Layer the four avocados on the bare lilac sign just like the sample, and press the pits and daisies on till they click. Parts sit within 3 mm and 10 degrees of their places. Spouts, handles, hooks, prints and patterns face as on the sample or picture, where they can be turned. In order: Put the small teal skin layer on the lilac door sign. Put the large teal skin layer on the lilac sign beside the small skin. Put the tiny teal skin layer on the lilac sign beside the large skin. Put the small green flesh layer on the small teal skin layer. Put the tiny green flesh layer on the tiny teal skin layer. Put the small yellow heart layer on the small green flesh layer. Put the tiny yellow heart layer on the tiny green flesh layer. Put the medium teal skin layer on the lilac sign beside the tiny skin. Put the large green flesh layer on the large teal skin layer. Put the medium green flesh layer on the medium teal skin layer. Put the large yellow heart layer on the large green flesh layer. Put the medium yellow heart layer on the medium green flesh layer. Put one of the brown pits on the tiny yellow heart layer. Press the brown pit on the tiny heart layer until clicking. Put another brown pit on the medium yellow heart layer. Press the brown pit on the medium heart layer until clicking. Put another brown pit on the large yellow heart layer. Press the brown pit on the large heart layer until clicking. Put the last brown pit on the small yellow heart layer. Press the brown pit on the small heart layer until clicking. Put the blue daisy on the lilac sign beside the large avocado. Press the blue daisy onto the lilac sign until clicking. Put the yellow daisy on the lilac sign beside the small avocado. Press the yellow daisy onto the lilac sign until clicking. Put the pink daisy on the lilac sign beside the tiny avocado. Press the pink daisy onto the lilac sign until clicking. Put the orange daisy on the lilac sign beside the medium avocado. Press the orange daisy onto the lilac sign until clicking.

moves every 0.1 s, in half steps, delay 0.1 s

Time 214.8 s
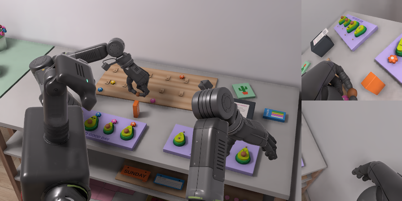C539 R549679410500600500598500520096t515488623i521606624m504606625r487607622l472604602e508672340 L477742550500600500414500551006t518468606i518439608m507455563r490458556l478459551e383710559

L568498404
L568498402
L568500402500500500500
L568498402
L567498404
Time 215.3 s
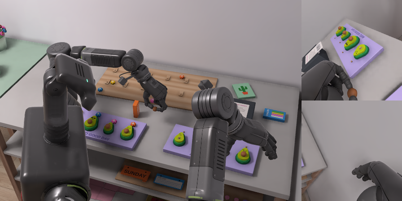C539 R549679410500600500598500521096t515488623i521606624m504606625r487607622l472604602e508672340 L495743526499600500414499551006t518468606i518439608m507455563r490458556l478459551e402699565

L565498407e608450501
L559498415e603452490
L550498428e589458485
L541498441
L529498456
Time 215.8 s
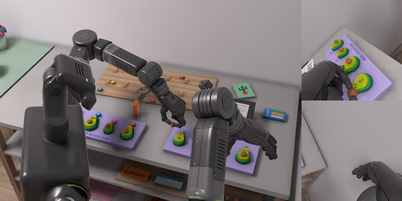C539 R549679410500600500598500521096t515488623i521606624m504606625r487607622l472604602e507672340 L510743504499600500414499551006t518468606i518439608m507455563r490458556l478459551e429686564

L519496472
L506496486
hold
L498498499
hold
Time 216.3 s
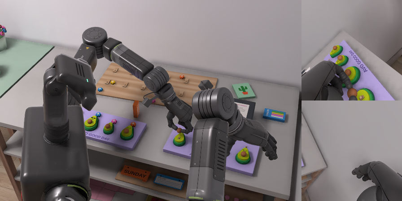C539 R549679410500600500598500521096t515488623i521606624m504606625r487607622l472604602e507672340 L515743497499600500414500551006t518468606i518439608m507455563r490458556l478459551e437684562

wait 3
L498498501
hold
L498498501
hold
hold
L498510499
L498522499
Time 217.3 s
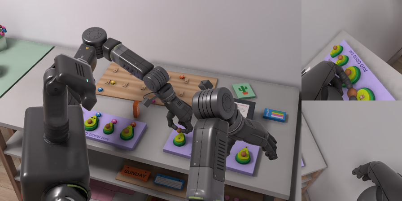C539 R549679410500600500598500521096t515488623i521606624m504606625r487607622l472604602e507672340 L515743498500600500414500551006t518468606i518439608m507455563r490458556l478459551e436684562

L498530499
L498526499
L498518499
L498512499
L498508499
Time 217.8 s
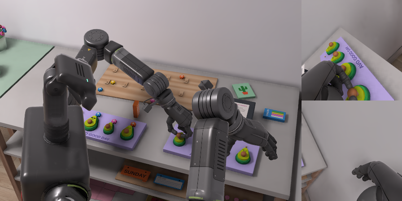C539 R549679410500600500598500521096t515488623i521606624m504606625r487607622l472604602e507672340 L515750498500600500414500551006t518468606i518439608m507455563r490458556l478459551e437686562

L499506498
L499506498
L500504500
L498502501
hold
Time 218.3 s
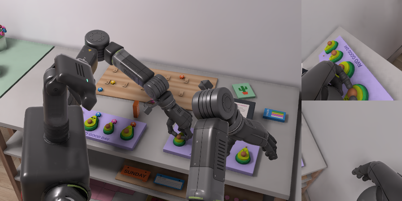C539 R549679410500600500598500521096t515488623i521606624m504606625r487607622l472604602e507672340 L515751498500600500414500551006t518468606i518439608m507455563r490458556l478459551e438687562

hold
Lt500497499i501505498
Lt500501500i500501500
Li500499500
Lt500502500i500498500
Lt500503500i500497499
